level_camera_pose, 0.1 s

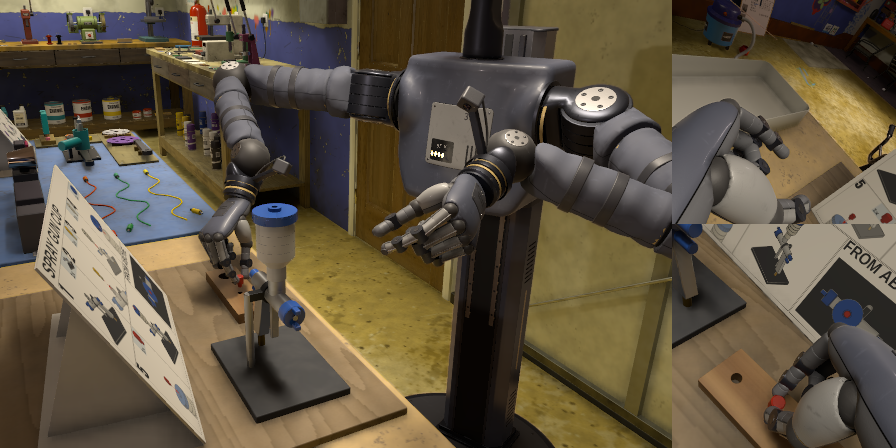R -171 464 978, 23 96 -19, -65 0 -76, 3, tips 15 32 124, 16 56 126, 6 44 66, -10 40 58, -21 41 53. L 65 268 673, -90 43 -10, -11 0 99, 23, tips 16 -20 125, 15 -74 126, 6 -43 74, -10 -40 66, -22 -39 59. Base. Camera 1311, 0 35 94, 100 -1 0
R457616495523596481435500424003t500500500i500500500m500500500r500500500l500500500 L516567418410543490489500599023t500500500i500500500m500500500r500500500l500500500 B500500500

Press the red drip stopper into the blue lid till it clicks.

R459608491523596481436500423000t501512497i502489496m500500497r499501498l500501498 Lm500500499r500500499
